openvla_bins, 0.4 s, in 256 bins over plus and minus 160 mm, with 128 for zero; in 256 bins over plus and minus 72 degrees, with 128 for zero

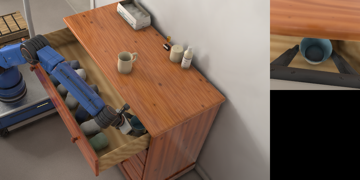R 16 193 1692, 55 25 79, 47 69 -55, 116. Camera 1427, 7 -66 -75

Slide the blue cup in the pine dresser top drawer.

128 128 128 128 128 128 215
